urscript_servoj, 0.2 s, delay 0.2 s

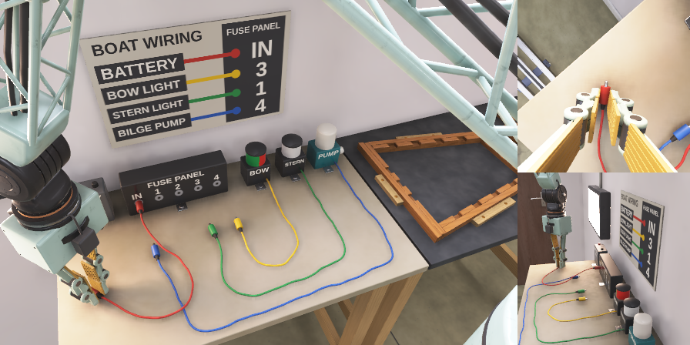R joints 37 51 104 0 25 11, 645 -472 31, 0 0 -100, -75 -66 0, 13. Torso joints 230. Camera 504 5 735, -27 -66 -70, -93 36 2
servoj([0.6541, 0.8976, 1.8105, -0.0060, 0.4308, 0.1963])
rq_move(236)
set_torso([0.230])

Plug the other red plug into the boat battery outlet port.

servoj([0.6974, 0.8923, 1.7376, 0.0042, 0.5162, 0.3789])
rq_move(255)
